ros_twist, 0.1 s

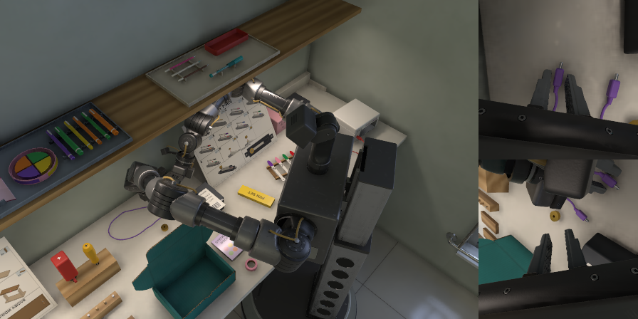R 543 66 877, 16 56 -81, 15 -83 -54, 21. L 623 39 767, -19 -36 -91, -75 65 -10, 21. Base. Camera 33 822 2030, 21 -64 -74, -95 -32 0

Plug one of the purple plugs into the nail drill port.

right_twist: {linear: {x: 0.000, y: 0.000, z: 0.000}, angular: {x: 0.00, y: 0.00, z: 0.00}}
right_gripper: {position: 0.021}
left_twist: {linear: {x: -0.001, y: 0.005, z: -0.001}, angular: {x: -0.04, y: -0.01, z: 0.00}}
left_gripper: {position: 0.021}
cmd_vel: {linear: {x: 0.000, y: 0.000}, angular: {z: 0.00}}
